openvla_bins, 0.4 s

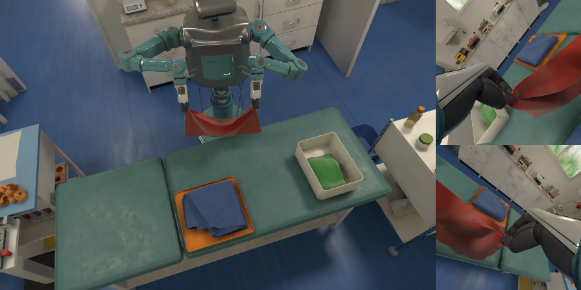R -165 -195 1570, 6 54 84, 2 84 -54, 0, tips 20 44 122, 16 59 125, 4 54 124. L 189 -213 1555, 7 54 84, -2 -84 54, 0, tips 10 -43 122, 17 -58 125, 3 -57 125. Base. Camera 2253, -7 -54 -84

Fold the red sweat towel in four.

128 128 128 128 128 128 0 128 128 128 128 128 128 128 128 128 128 128 128 128 128 128 0 128 128 128 128 128 128 128 128 128 73 137 167
